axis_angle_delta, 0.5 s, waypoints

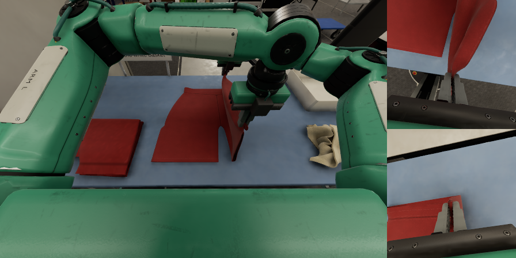R 779 -171 125, 37 1 -93, 0 -100 -1, 7. L 354 -144 235, -1 0 -100, 0 -100 0, 4. Base. Head 0 55. Camera 128 -1 527, 57 0 -82, 0 -100 0

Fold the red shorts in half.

right position: -0.1 -2.6 0.0; rotation: -0.62 -0.69 0.37 0.1; gripper: 0.7
left position: -0.2 -2.6 0.1; rotation: -0.81 0.58 -0.05 0.1; gripper: 0.0
base: 0.2 2.5 0.0
